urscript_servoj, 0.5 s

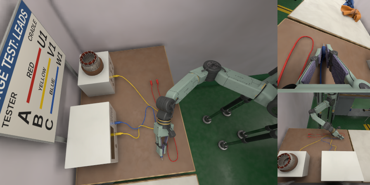R joints 67 79 -79 92 -64 61 -74, 824 -37 873, 37 72 -59, 91 -16 37, 13. Torso joints 592. Base. Camera 909 -29 1660, -11 -41 -91, -93 37 -5
servoj([1.1781, 1.3873, -1.3702, 1.6046, -1.1105, 1.0727, -1.2951])
rq_move(228)
set_torso([0.592])
set_base([0.000, 0.000, 0.0000])

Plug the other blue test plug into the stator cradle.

servoj([1.1765, 1.3862, -1.3734, 1.6048, -1.1140, 1.0713, -1.2950])
rq_move(255)
set_base([0.000, 0.000, -0.0002])
